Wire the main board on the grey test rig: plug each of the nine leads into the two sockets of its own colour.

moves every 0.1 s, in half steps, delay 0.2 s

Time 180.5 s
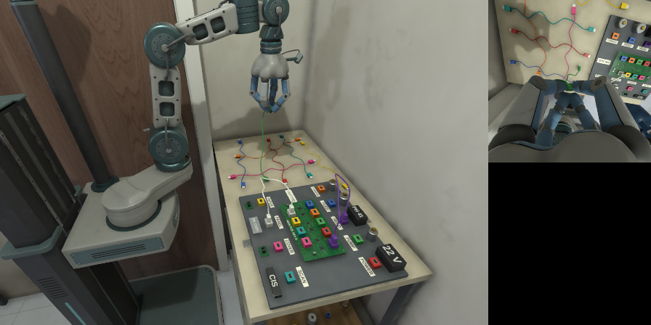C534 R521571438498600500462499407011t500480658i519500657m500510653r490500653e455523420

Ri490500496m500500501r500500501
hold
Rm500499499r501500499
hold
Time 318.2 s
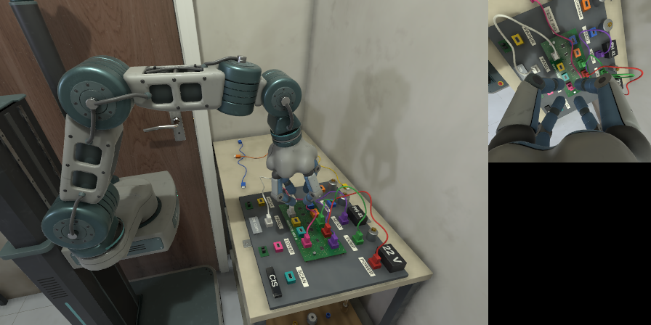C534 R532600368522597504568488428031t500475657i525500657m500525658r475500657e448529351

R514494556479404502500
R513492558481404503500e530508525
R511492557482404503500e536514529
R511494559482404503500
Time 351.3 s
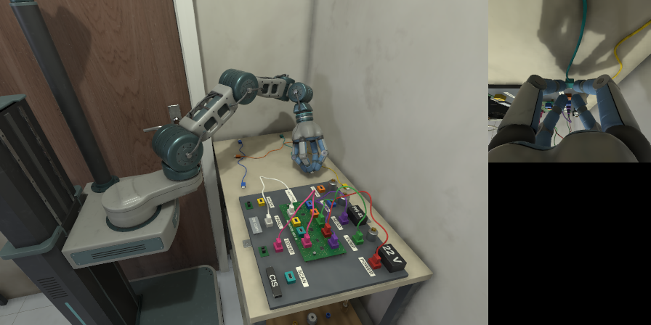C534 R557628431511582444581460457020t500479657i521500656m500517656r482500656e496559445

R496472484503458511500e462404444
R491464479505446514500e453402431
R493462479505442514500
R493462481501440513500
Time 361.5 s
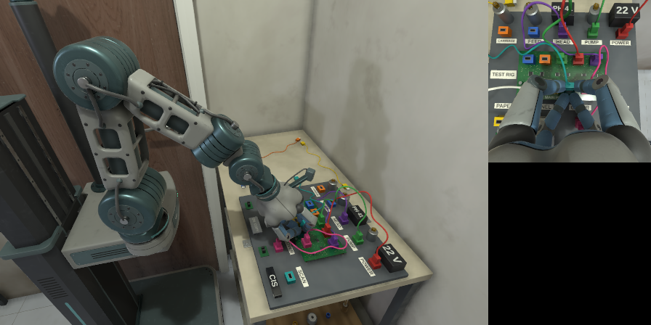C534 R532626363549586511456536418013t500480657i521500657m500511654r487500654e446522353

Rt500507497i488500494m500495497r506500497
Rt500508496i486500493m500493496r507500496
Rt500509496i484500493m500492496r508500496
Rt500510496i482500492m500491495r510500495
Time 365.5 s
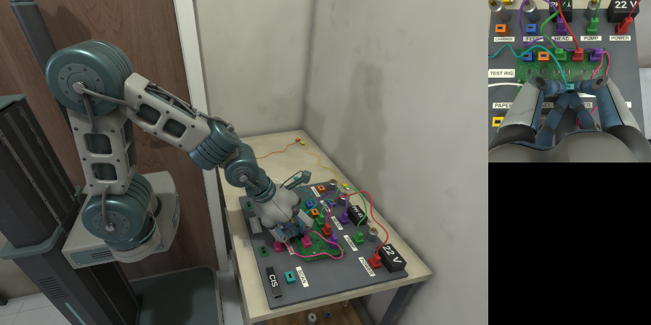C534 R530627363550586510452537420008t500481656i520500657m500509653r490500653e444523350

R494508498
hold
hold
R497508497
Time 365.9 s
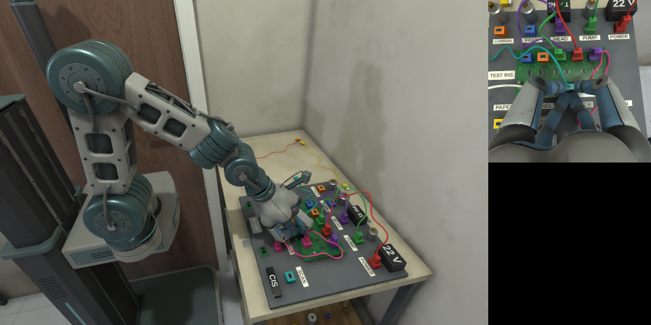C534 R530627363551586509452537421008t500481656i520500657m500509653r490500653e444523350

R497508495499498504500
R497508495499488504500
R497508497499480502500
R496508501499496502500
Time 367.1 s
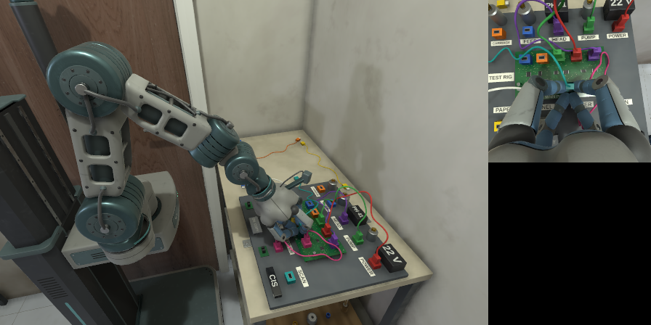C534 R531627363551586509452537421008t500481656i520500657m500509653r490500653e444524349

R496510499t500516492i473500485m500483490r517500489
R496512499t500518490i470500482m500480487r520500486
R496514499i469500481m500480486r521500486
R496516499t500518490
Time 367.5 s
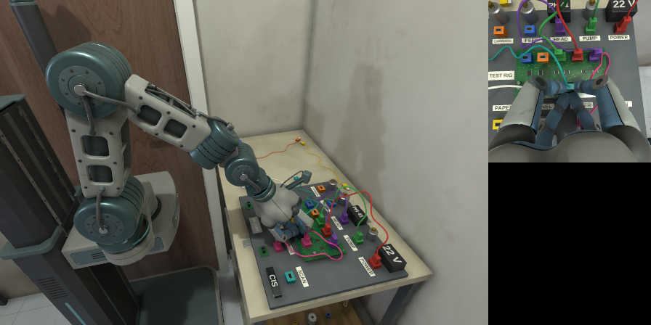C534 R531627363551586509452537420007t500482656i520500657m500508653r490500653e444524349

R494518498m500480486
R494520498
hold
hold
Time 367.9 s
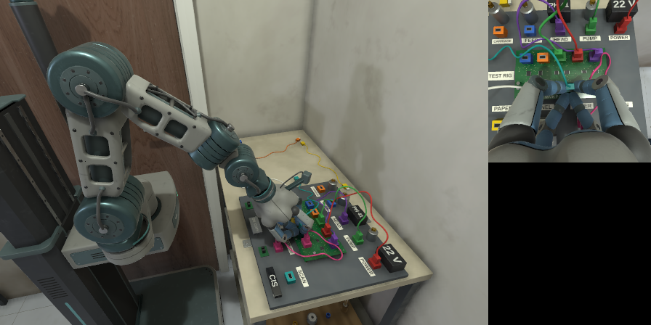C534 R531628363551585509452537420007t500482655i520500657m500508653r490500653e445524349

hold
R496520499t500524485i461500472m500472477r529500477
R496522499t500526484i459500470m500470475r531500475
R496524499i458500469r531500474
R496524499t500525484m500470475
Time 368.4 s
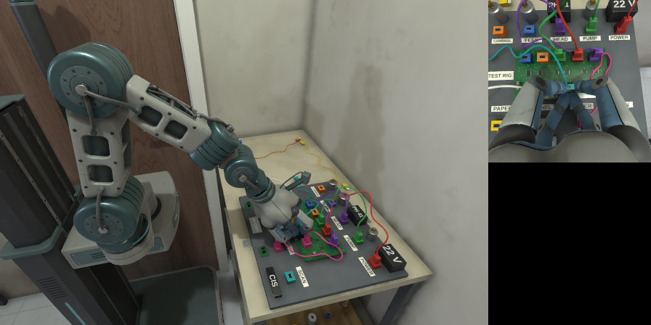C534 R531628363552585509453537420005t500483655i520500656m500507652r491500653e445524349

hold
hold
R496524501500510506500
R498524501500520506500
R499526502500520506500
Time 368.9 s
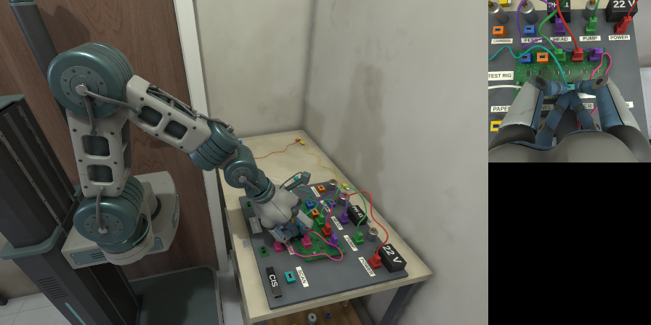C534 R531628363552585507449537423005t500483654i520500656m500507652r491500653e445524349

R501522502500516506500
R500520500501506504500
R498520499501494504500
R499520498501486504500
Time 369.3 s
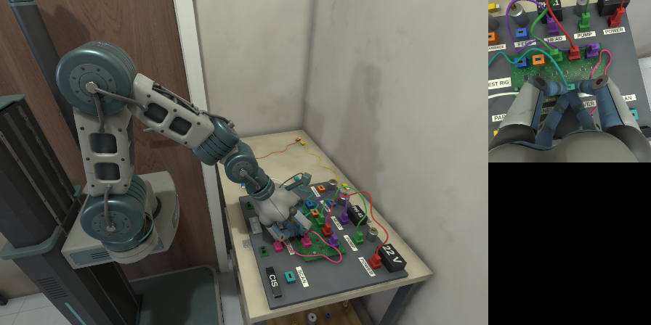C534 R531629363552585504444537426005t500483654i520500657m500507652r490500653e446524351

R496520499501484504500
R496520499501482504500
R496520499501484504500
R498520499501492504500
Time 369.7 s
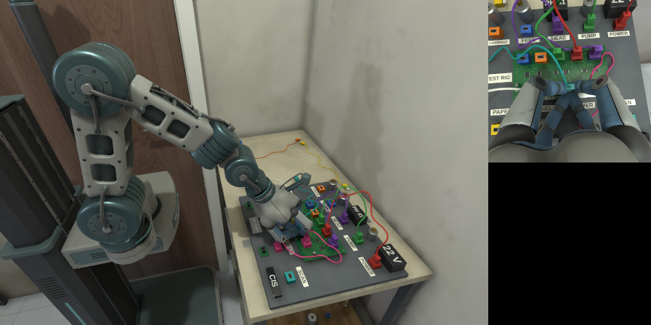C534 R531629363551585509452537420005t500483655i520500656m500507652r491500653e446524350

R498520501501502504500
R499520502500510506500
R499520502500512506500
R498520501501508504500
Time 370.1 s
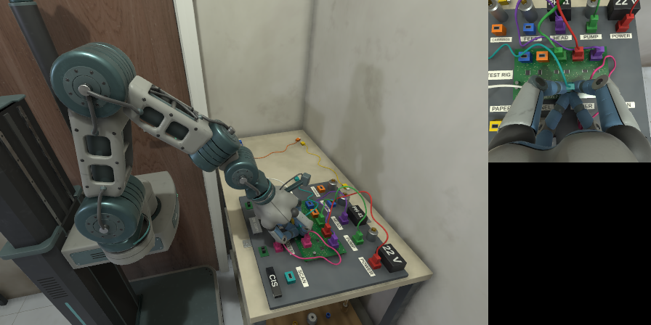C534 R531629363551586508450537421005t500483655i520500656m500507652r491500653e446524350

hold
hold
R499512498500494506500t500523486i460500471m500472477r529500477
R499506498500488506500t500521488i464500475m500476481r526500481
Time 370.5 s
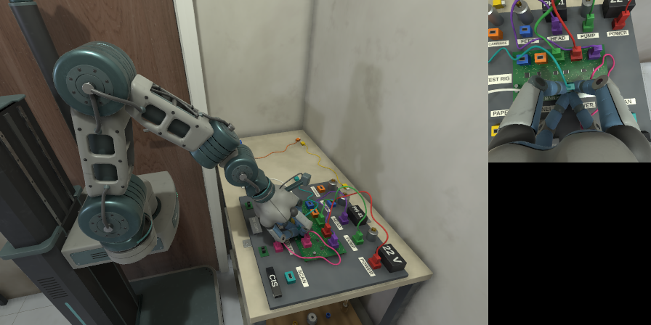C534 R531629363552585506448537423005t500483655i520500657m500507652r491500653e446524350

R499502498501488504500t500519490i466500479m500478484r523500484
R498500499t500517491i469500481m500480486r521500486
R499498502500508500500t500517491i470500482m500482487r520500487
R499496504500520500500t500516491i471500483m500483488r519500487
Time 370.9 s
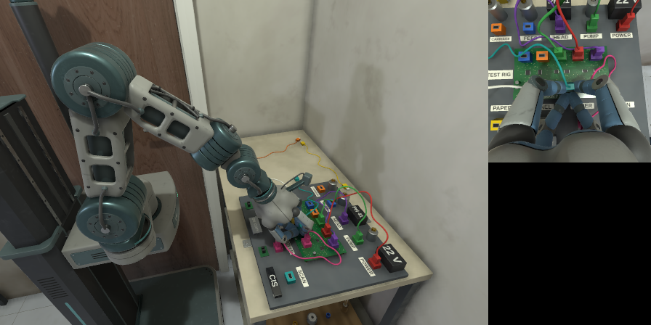C534 R531629363549586509452536420006t500482655i520500657m500507652r490500653e446524349

R499496504500520500500t500516492i472500484r518500488
R499496502500512500500t500515492m500484489
R498496499500500500500i472500484r517500489
R499496498500490500500t500514493
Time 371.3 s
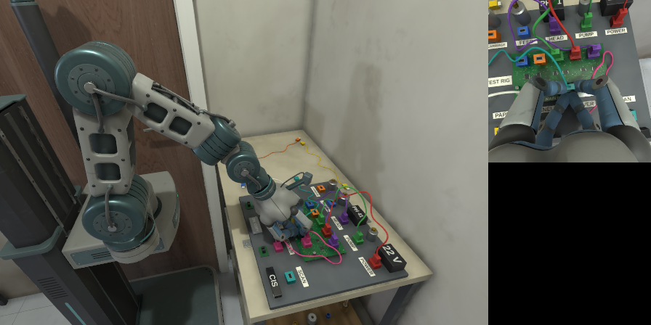C534 R531629364550586504443536426006t500483655i521500657m500508653r490500653e446523351

hold
hold
hold
R500502500t500521488i464500476m500476482r526500481
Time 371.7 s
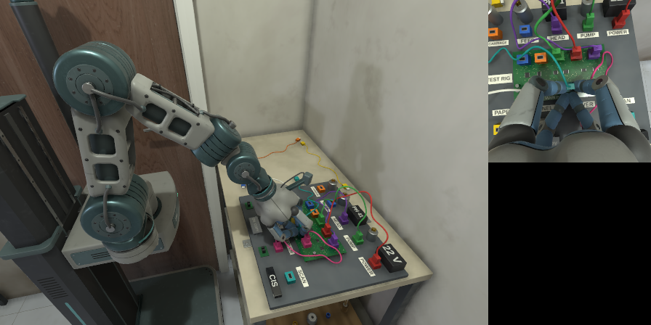C534 R531629363550587506447536423006t500483656i521500657m500508653r490500653e445524350

R500506500t500521487i463500475m500475481r527500480
Rt500515491i471500482m500484488r518500487
Rt500502498i489500494m500502499r500500499
Rt500493502i502500500m500516505r486500504
Rt500492502i504500500m500518505r485500504
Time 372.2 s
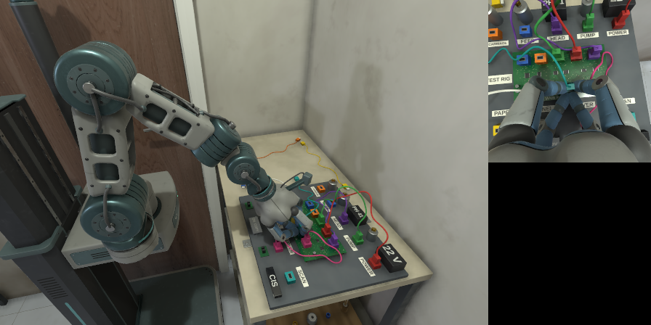C534 R531629363550586506447536423006t500483655i521500657m500508652r490500653e446523350

Rt500492503i504500501m500519506
Rt500494502i504500501m500517504r493500502
Rt500499501i504500501m500515504r493500503
R496506499502498501500t500501500i504500501m500515504r493500503
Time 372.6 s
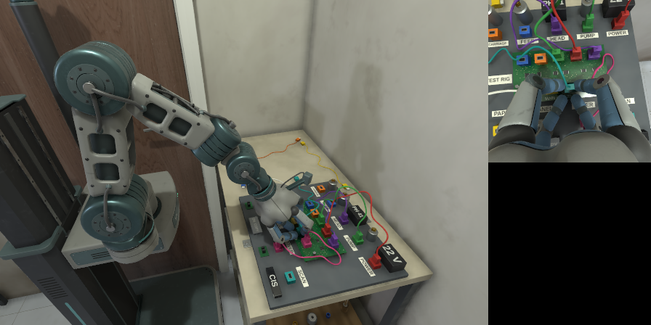C534 R531628363550586506447536423028t500473658i523500657m500520656r479500656e446523350

R496496499501496502500i504500501m500514504r493500503
R497486497499492502500t500507499i502500500m500504503r500500502
R499478498500490500500i499500500m500491500r504500500
R501474498501490498500t500506500i499500500m500486499
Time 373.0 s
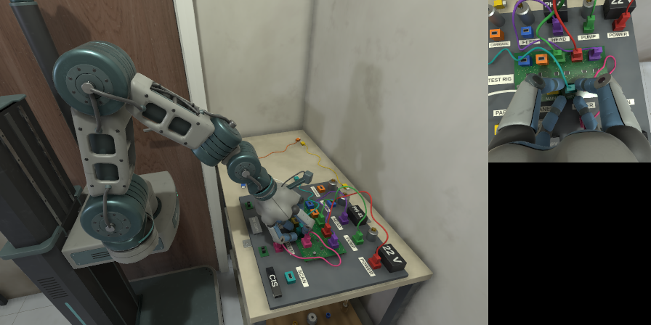C534 R531627363549587507448535422036t500474658i526500658m500529658r475500658e445523350

R502482499500492500500t500505500m500491498r507500499
R502494499500494500500t500504500m500494499
Rt500501499i498500499m500497499r501500499
R502502501t500507496i487500495m500487494r510500495
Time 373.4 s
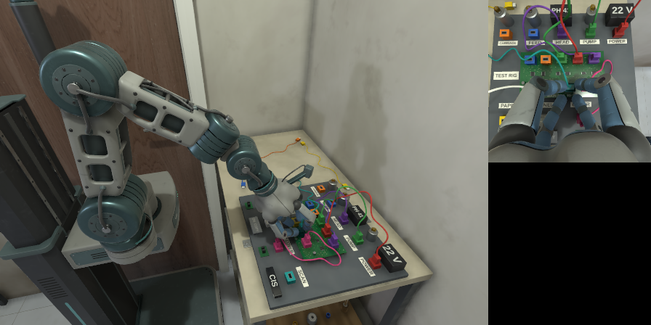C534 R531623363549587510454535419016t500483658i525500658m500518657r482500657e442523349

R500506500t500502500i495500500m500499500r502500500
R500512500i497500501
R499516498i500500503
R499518498t500499500i500500501
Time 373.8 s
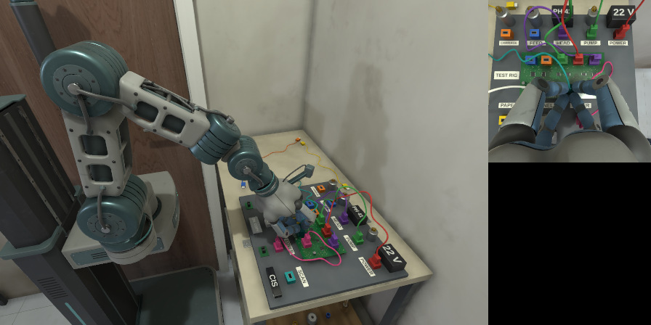C534 R531624363549586510454536419008t500485657i518500656m500512655r486500656e443523349

R499524498t500505498i495500498m500494498r506500498
R499530498i493500497m500492497r507500497
Rt500506498
R497528497
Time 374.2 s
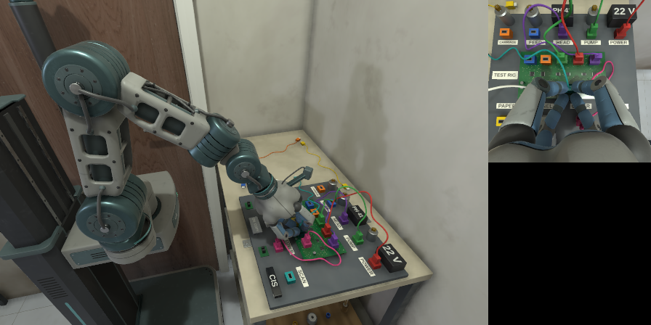C534 R532625363551585511455537419010t500484657i519500657m500513656r487500656e444523349

hold
hold
R497516497500500508500
R497508497i494500497m500497498
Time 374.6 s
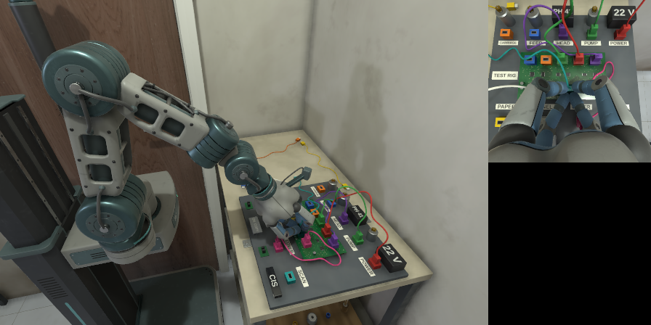C534 R532625363552585511456537419007t500484657i519500657m500510656r488500656e444523349

R499508498t500502498i496500498m500501499r499500499
Rt500496500i502500500m500509501r492500501
Rt500492500i505500501m500513502r488500502
Rt500492501i506500501m500512502r489500502
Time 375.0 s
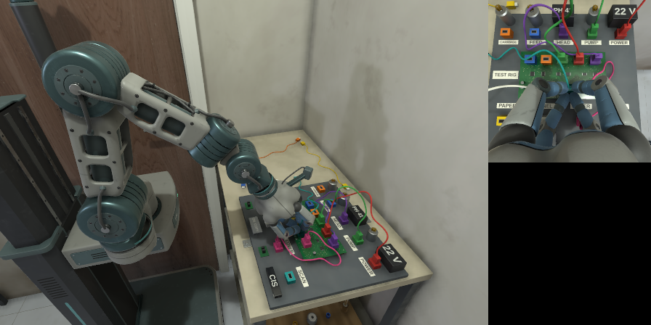C534 R531625363550586511455536418008t500484657i519500656m500511655r488500655e443523349

Rt500493500i505500501
Rt500495501
R499498502t500499500i501500500
Rt500501500
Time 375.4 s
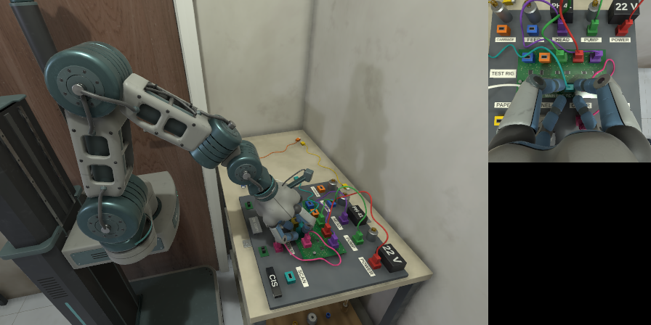C534 R531626363549587511454536419030t500475657i525500657m500524657r476500657e444523349

Ri499500500
R502498501
R502492501
R498484499i501500500m500501500r499500500
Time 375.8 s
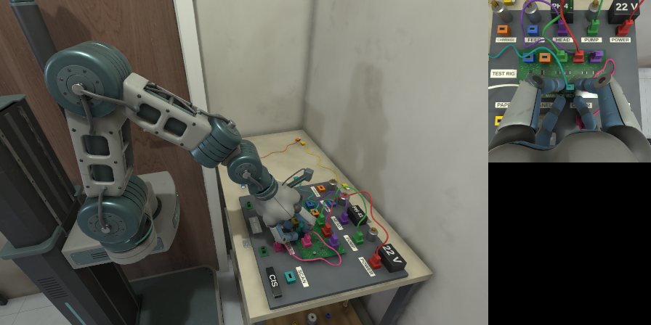C534 R531626363549587511454536419030t500475657i525500657m500524657r476500657e444523349

R484466498
R474450497498496501500
R479432502489480511500
R491424510478462521500
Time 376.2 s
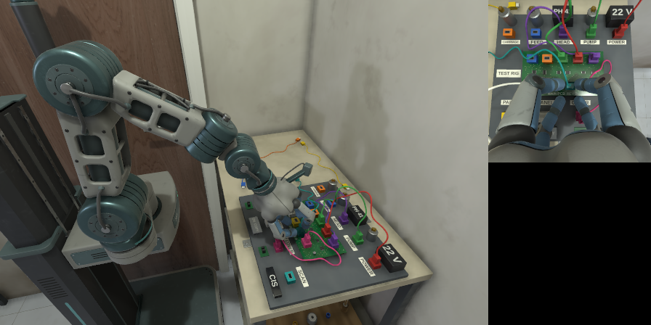C534 R527617362548587510456534417031t500475657i525500657m500525658r475500657e437522348

R503424519470442527500
R509430527465426528500
R518454534466414520500
R523478537471408508500
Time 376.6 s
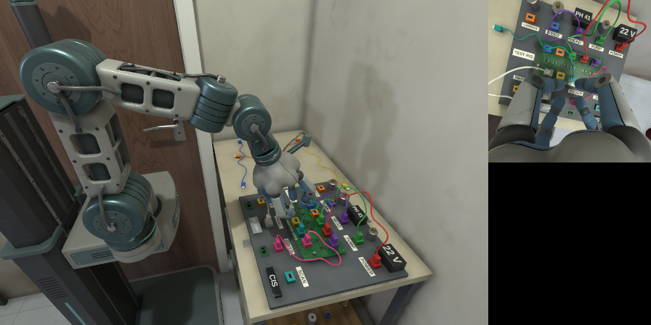C534 R527604366531595507487512402031t500475657i526500657m500525658r475500657e439522350

R524490540474404503500
R524490542474404503500
R525492544475406501500
R527492547477406502500
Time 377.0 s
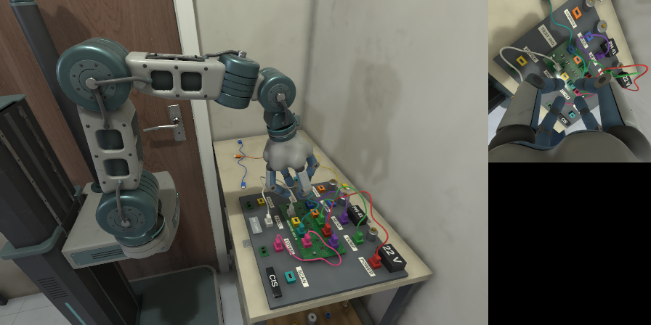C534 R532600375522598505559491420031t500475657i526500657m500525658r475500657e448523354

R524492548479406502500
R525494551481406503500e544512521
R523494552481404503500
R521492551482404503500
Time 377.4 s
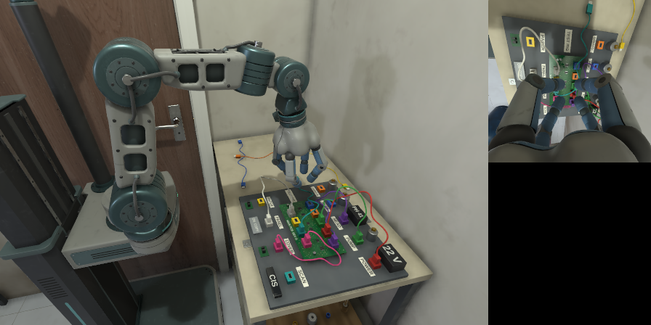C534 R536598384518598504594484469031t500475657i526500657m500525658r475500657e457524359

R521492558482404503500
R521494558485404502500
R518494557485404502500
R516496556487404503500t500498500i502500500m500502500r498500500
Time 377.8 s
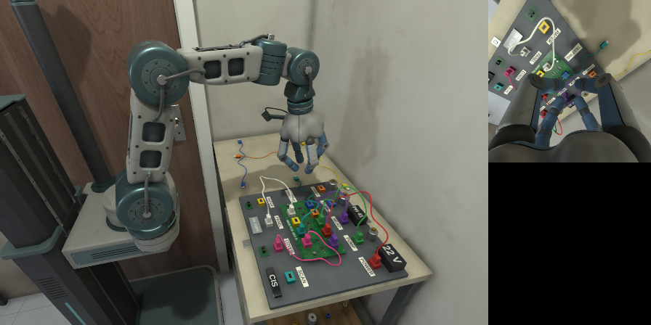C534 R541597396513599502591487539031t500475657i526500657m500525658r475500657e466526366

R513498558487404501500
R509498557489406493500t500498500
R503498551494412478500
R498502543500418463500
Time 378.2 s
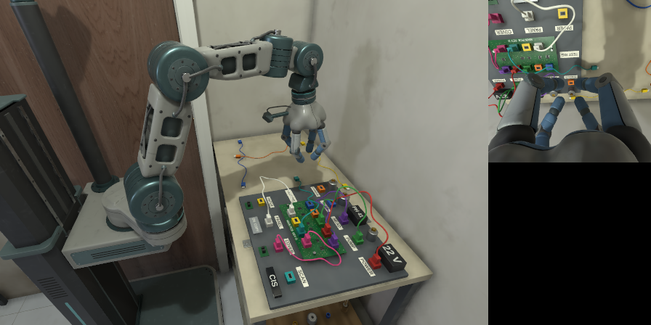C534 R543596408513599502545492589035t500473657i527500657m500527658r473500657e471528373

R494504536500426454500
R492510535498428454500
R496528536498426468500
R501550535499426487500
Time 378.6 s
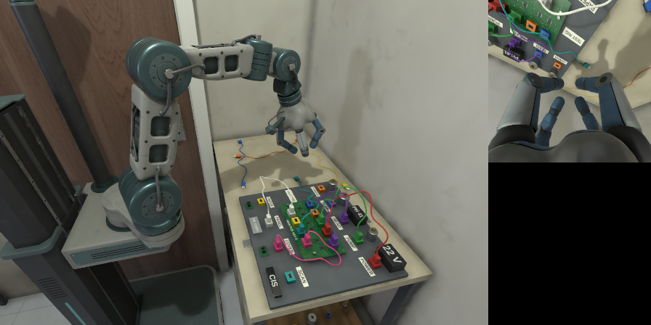C534 R543598418538591517480490597035t500473657i528500657m500527658r473500657e460525368

R505566528502432507500
R506570524505438520500e576536504
R505570518510442524500
R506570516512444524500
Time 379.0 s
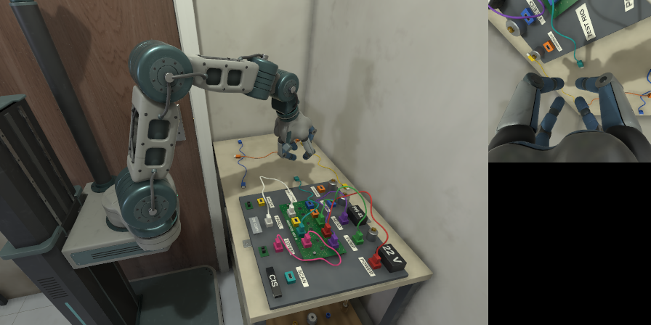C534 R543611425520592533438486577035t500473657i528500657m500527658r473500657e469528368

R507568519517446521500
R506562516517450519500
R503538505513470512500
R500516500
